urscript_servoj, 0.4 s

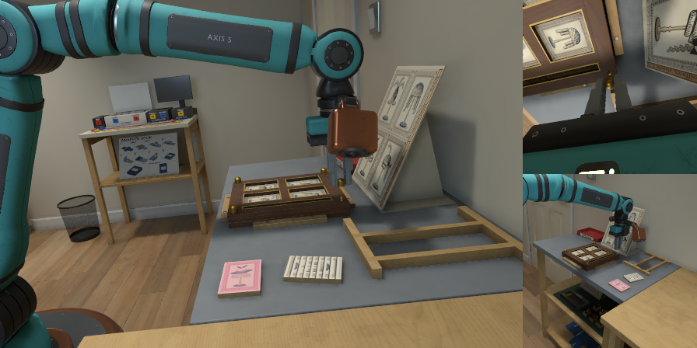R joints -6 19 85 0 76 87, 838 83 74, 0 0 -100, 99 15 0, 15. Camera 801 -584 293, -16 95 -28, 98 14 -11
servoj([-0.1063, 0.3287, 1.4824, 0.0018, 1.3256, 1.5220])
rq_move(220)

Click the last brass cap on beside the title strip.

servoj([-0.1067, 0.3366, 1.5094, 0.0021, 1.2911, 1.5225])
rq_move(239)
